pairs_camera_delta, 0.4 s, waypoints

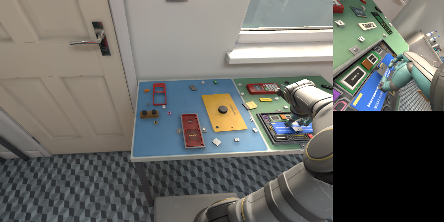R 497 58 629, 0 67 74, 100 -4 4, 18, tips 14 18 91, 14 59 92, 5 37 54. Base. Head -3 48. Camera 1326, 0 -67 -74

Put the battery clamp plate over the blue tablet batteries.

position x=+0 y=+4 z=+4 grip=-15 thumb thumb_x=+0 thumb_y=+3 thumb_z=-1 index index_x=+0 index_y=-5 index_z=-2 middle middle_x=+0 middle_y=+0 middle_z=+0 | base forward=+0 left=+0 turn_left=+0.0 | head pan=-0.2 tilt=+0.0
